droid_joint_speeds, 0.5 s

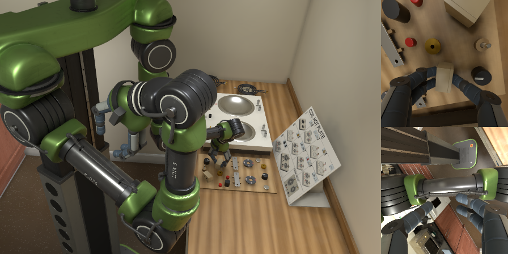R joints -1 61 118 -1 112 1, 304 -213 1597, -47 -1 -88, 88 0 -47, 40, tips 0 -29 145, 12 28 146, -12 28 146. L joints 58 2 83 -27 -105 -55, 243 545 897, 11 1 -99, -99 -9 -11, 21, tips 0 19 145, 12 -19 146, -12 -19 146. Torso joints 825. Base. Camera 689 -589 2049, -38 69 -62, 85 52 6

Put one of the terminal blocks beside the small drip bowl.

[0.00, 0.00, 0.00, 0.00, 0.00, 0.00, 0.68, 0.000, 0.000, 0.000, 0.000, 0.000, 0.000, 0.000, 0.000, 0.000, -0.16, -0.04, 0.21, -0.10, -0.04, -0.27, 0.95, 0.000, 0.000, 0.000, 0.000, 0.000, 0.000, 0.000, 0.004, -0.002, 0.000, 0.000, 0.000, 0.000]
